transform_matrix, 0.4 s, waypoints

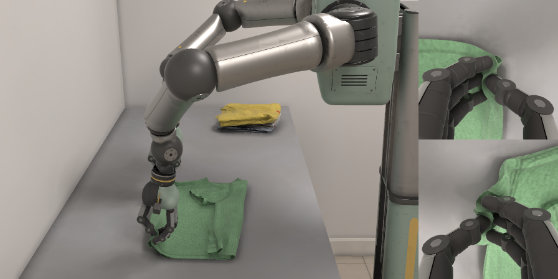R 571 -155 82, 17 6 -98, -96 -20 -17, 0, tips 0 -6 143, 23 2 144, 0 11 147, -23 3 144. L 521 184 52, 17 -1 -98, 98 2 17, 0, tips 0 5 143, 23 -4 144, 0 -13 147, -23 -6 145. Base. Camera 196 1463 763, 13 -93 -33, -99 -13 -3
right matrix: 0.208 -0.964 0.167 0.571 -0.978 -0.201 0.057 -0.155 -0.021 -0.175 -0.984 0.082; gripper: 0.000; thumb: 0.000 -0.006 0.143; index: 0.023 0.002 0.144; middle: 0.000 0.011 0.147; ring: -0.023 0.003 0.144
left matrix: -0.020 0.984 0.175 0.521 1.000 0.022 -0.007 0.184 -0.011 0.174 -0.985 0.052; gripper: 0.000; thumb: 0.000 0.005 0.143; index: 0.023 -0.004 0.144; middle: 0.000 -0.013 0.147; ring: -0.023 -0.006 0.145
base: 0.000 0.000 0.000

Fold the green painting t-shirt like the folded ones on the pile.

right matrix: 0.094 -0.966 0.240 0.529 -0.994 -0.080 0.068 -0.154 -0.046 -0.245 -0.968 0.097; thumb: 0.000 0.001 0.139; index: 0.023 0.002 0.143; middle: 0.000 0.001 0.143; ring: -0.023 0.003 0.145
left matrix: -0.011 0.970 0.242 0.507 1.000 0.012 0.000 0.185 -0.003 0.242 -0.970 0.060; thumb: 0.000 -0.003 0.140; index: 0.023 -0.003 0.143; middle: 0.000 -0.003 0.145; ring: -0.023 -0.003 0.144
